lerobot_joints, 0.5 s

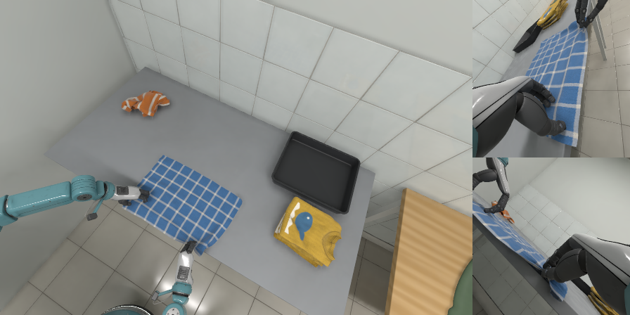R joints 63 49 -78 115 -30 -48 93, 614 -133 801, 68 20 -70, 67 20 71, 0, tips 15 38 125, 20 51 126, 4 48 126. L joints 95 37 -86 79 85 -51 -4, 654 155 796, -2 2 -100, -70 71 3, 44, tips 15 -18 125, 21 -77 125, 4 -76 125. Torso joints 166. Base. Camera 576 -272 1692, 45 15 -88, 45 -89 7
{"right_j1.pos": 62.7, "right_j2.pos": 48.6, "right_j3.pos": -78.4, "right_j4.pos": 114.8, "right_j5.pos": -30.3, "right_j6.pos": -48.5, "right_j7.pos": 93.1, "right_grip.pos": 0, "right_thumb_x.pos": 15.0, "right_thumb_y.pos": 38.4, "right_thumb_z.pos": 125.1, "right_index_x.pos": 20.0, "right_index_y.pos": 50.9, "right_index_z.pos": 125.7, "right_middle_x.pos": 3.7, "right_middle_y.pos": 47.7, "right_middle_z.pos": 125.9, "left_j1.pos": 94.9, "left_j2.pos": 36.8, "left_j3.pos": -86.0, "left_j4.pos": 78.6, "left_j5.pos": 84.7, "left_j6.pos": -51.0, "left_j7.pos": -4.5, "left_grip.pos": 46, "left_thumb_x.pos": 15.4, "left_thumb_y.pos": -17.8, "left_thumb_z.pos": 124.6, "left_index_x.pos": 20.9, "left_index_y.pos": -77.1, "left_index_z.pos": 125.4, "left_middle_x.pos": 4.3, "left_middle_y.pos": -76.0, "left_middle_z.pos": 125.0, "t1.pos": 165.6, "forward.pos": 0.0, "left.pos": 0.0, "turn_left.pos": 0.0}

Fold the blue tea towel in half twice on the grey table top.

{"right_j1.pos": 53.3, "right_j2.pos": 45.1, "right_j3.pos": -76.9, "right_j4.pos": 113.6, "right_j5.pos": -51.6, "right_j6.pos": -58.0, "right_j7.pos": 101.5, "right_grip.pos": 0, "right_thumb_x.pos": 16.4, "right_thumb_y.pos": 55.6, "right_thumb_z.pos": 118.8, "right_index_x.pos": 19.5, "right_index_y.pos": 39.2, "right_index_z.pos": 120.9, "right_middle_x.pos": 4.1, "right_middle_y.pos": 42.9, "right_middle_z.pos": 123.3, "left_j1.pos": 95.3, "left_j2.pos": 36.7, "left_j3.pos": -86.5, "left_j4.pos": 79.3, "left_j5.pos": 84.3, "left_j6.pos": -52.6, "left_j7.pos": -3.2, "left_grip.pos": 45, "left_thumb_x.pos": 14.8, "left_thumb_y.pos": -18.4, "left_thumb_z.pos": 124.8, "left_index_x.pos": 20.9, "left_index_y.pos": -76.2, "left_index_z.pos": 124.9, "left_middle_x.pos": 4.7, "left_middle_y.pos": -75.5, "left_middle_z.pos": 125.2, "t1.pos": 165.1, "forward.pos": 0.1, "left.pos": 0.0, "turn_left.pos": 0.0}
